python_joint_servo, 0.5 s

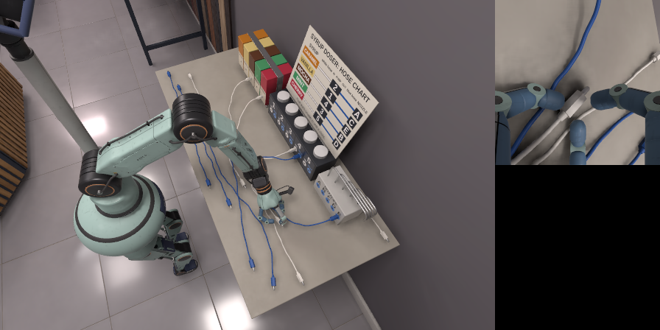R joints 14 48 105 93 -35 25, 498 -286 13, 13 -65 -75, -78 -53 32, 31, tips 0 -24 132, 20 12 133, -20 12 132. Torso joints 318. Base. Camera 246 -564 1086, 20 45 -87, 91 -40 -1
arm.servo_j([0.252, 0.837, 1.832, 1.621, -0.620, 0.431])
arm.gripper.move(0.031)
arm.move_thumb(0.000, -0.024, 0.132)
arm.move_index(0.020, 0.012, 0.133)
arm.move_middle(-0.020, 0.012, 0.132)
torso.move(0.318)
base.move(0.000, 0.000, 0.000)

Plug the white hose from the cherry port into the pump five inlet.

arm.servo_j([0.254, 0.853, 1.823, 1.612, -0.616, 0.441])
arm.gripper.move(0.015)
arm.move_thumb(0.000, -0.018, 0.132)
arm.move_index(0.015, 0.009, 0.132)
arm.move_middle(-0.016, 0.010, 0.132)
